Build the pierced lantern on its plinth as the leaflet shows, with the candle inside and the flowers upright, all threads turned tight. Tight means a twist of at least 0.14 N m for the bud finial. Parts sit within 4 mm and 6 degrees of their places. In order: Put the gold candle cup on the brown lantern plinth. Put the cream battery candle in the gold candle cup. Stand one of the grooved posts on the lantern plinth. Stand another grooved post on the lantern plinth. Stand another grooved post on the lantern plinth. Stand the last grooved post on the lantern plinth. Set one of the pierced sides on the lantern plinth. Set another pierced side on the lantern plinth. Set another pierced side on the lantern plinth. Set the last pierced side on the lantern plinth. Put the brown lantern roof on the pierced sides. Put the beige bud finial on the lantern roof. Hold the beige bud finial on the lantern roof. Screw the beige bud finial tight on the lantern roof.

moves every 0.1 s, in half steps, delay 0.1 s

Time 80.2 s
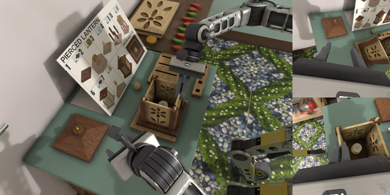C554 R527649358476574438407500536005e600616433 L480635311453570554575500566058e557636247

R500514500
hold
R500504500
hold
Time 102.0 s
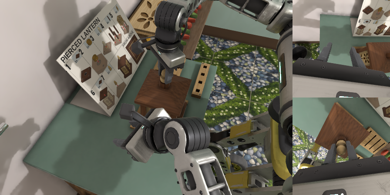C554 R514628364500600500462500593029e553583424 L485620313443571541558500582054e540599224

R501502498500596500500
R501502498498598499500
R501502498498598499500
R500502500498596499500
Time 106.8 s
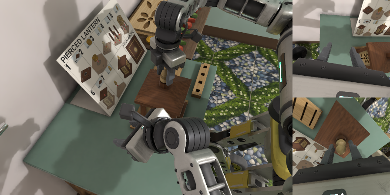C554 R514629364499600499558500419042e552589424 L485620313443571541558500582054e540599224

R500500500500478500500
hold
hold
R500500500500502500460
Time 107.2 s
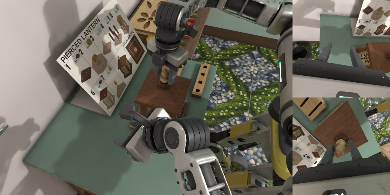C554 R514629364499600499572500431042e552590424 L485620313443571541558500582054e540599224

R500500500500502500460
R500500500500500500463
hold
R500500500500508500500
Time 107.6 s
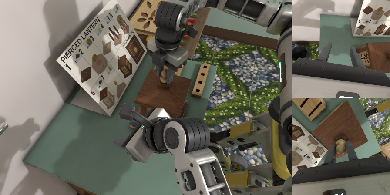C554 R514629364499600500572500430029e552590424 L485620313443571541558500582054e540599224

R500500500500546500500
R500500500500586500500
R500500500498604499500e504484501
R500500500498606499500
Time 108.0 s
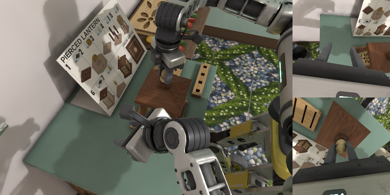C554 R514629364499600500535500406029e552589424 L485620313443571541558500582054e540599224

R500500500498606499500
R501500498498608499500
R501500498498608499500
R501500498498606501500
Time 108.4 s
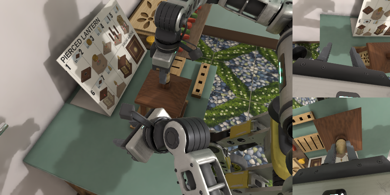C554 R514629364500600500455500411029e552586424 L485620313443571541558500582054e540600224

R501500498498606501500
R500502500498608501500
R500502500499608502500
R500500500500606500500
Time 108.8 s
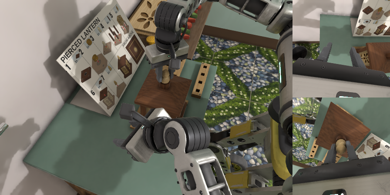C554 R514629364500600500404500473029e553584424 L485620313443571541558500582054e540600224

R499500498498606499500
R499500498498608501500
R500502500499608502500
R500502500500608500500e506480500
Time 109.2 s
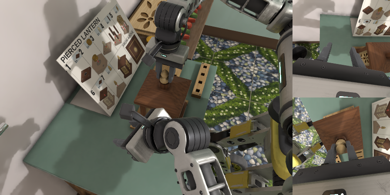C554 R514629364500600500414500552029e553582424 L485620313443571541558500582054e540600224

R500500500500608500500
R498500499500606500500
R498502499498606499500
R498502499498608499500
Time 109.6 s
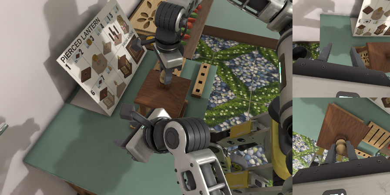C554 R515629364500600500479500598029e554578424 L485620313443571541558500582054e540600224

R500500500500608500500
R500500500500606500500
R498500499498606501500
R498500499499608502500
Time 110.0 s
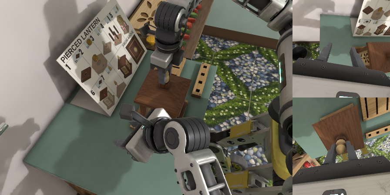C554 R515629364500600500557500582029e556575424 L485620313443571541558500582054e540600224

R498500499500608500500
R500500500498608499500e509474497
R499500502498606501500
R499500502499598502500
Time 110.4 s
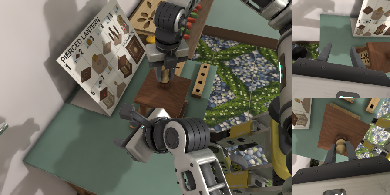C554 R514629364500600500599500513029e557570423 L485620313443571541558500582054e540599224

R500500500500562500500
R498500499500522500500
hold
hold
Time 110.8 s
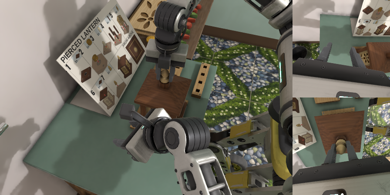C554 R514629364500600500597500476029e558567422 L485620313443571541558500582054e540599224

R500500500500500500513
hold
hold
hold
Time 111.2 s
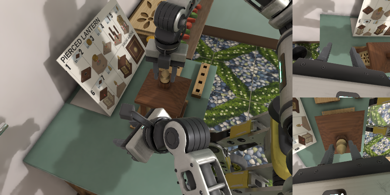C554 R514629364500600500597500475042e558567422 L485620313443571541558500582054e540599224

R500500500500492500500
R500500500500454500500
R500500500500414500500
R500500500500396500500
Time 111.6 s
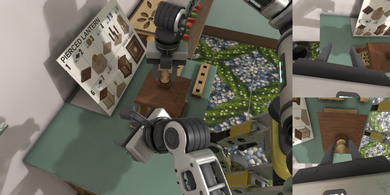C554 R514629364500600500600500500042e558568422 L485620313443571541558500582054e540599224

R500500500502394501500
R500500500502392501500
R500500500500392500500
R500500500500394500500
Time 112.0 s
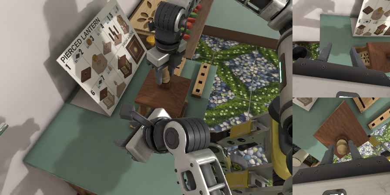C554 R514629364500600500568500573042e556573423 L485620313443571541558500582054e540599224

R500500500500394500500
R502502501500392500500
R500500500499392502500
R500500500502394501500
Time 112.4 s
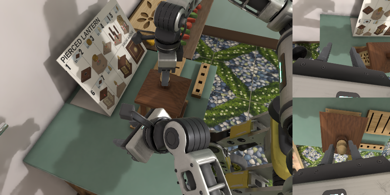C554 R514629364500600499493501600042e555578424 L485620313443571541558500582054e540599224

R500500500502394501500
R500502500500392500500e499506502
R500500500500392500500
R500498500500394500500
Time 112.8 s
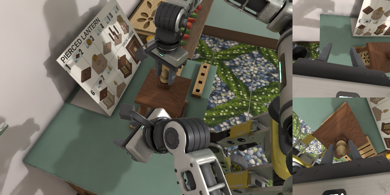C554 R514629364500600500422500563042e554580425 L485620313443571541558500582054e540599224

R500500500500394500500
R500502500502392501500
R500500500502392501500
R501500498500394500500
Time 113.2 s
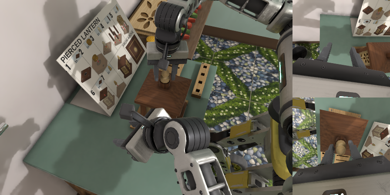C554 R514629364499600500401499485042e553583425 L485620313443571541558500582054e540599224

R500500500500394500500
R500500500502392501500
R500500500502392501500
R500500500500394500500
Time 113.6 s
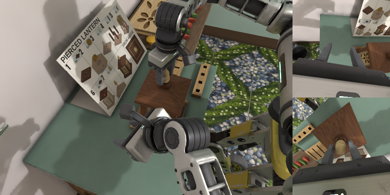C554 R514629364499600500443500418042e552586425 L485620313443571541558500582054e540599224

R500500500500394500500
R500502500502392501500
R500500500502392501500
R500500500502394501500
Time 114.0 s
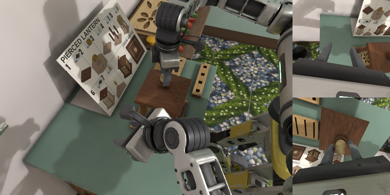C554 R514629364499600500522500402042e552589425 L485620313443571541558500582054e540599224

R500500500500402500500
R500500500501438498500
hold
hold
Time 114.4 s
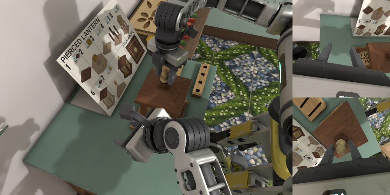C554 R514629364500600500572500430042e552590424 L485620313443571541558500582054e540599224

R500500500500500500500
hold
R500500500500500500460
R500500500500500500460
R500500500500500500460
hold
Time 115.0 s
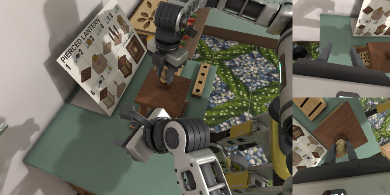C554 R514629364500600500572500431029e551590424 L485620313443571541558500582054e540599224

R500500500500508500500
R500500500500546500500
R500500500500586500500
R500500500500604500500e505484504
